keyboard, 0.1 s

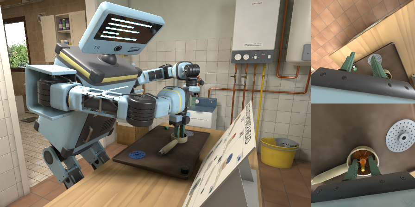R 119 367 902, 1 100 0, 70 -1 72, 30. L 207 255 1110, 1 100 0, 34 0 -94, 46. Base. Camera 1197, 0 21 98, 100 0 0

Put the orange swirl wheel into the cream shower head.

R> r7
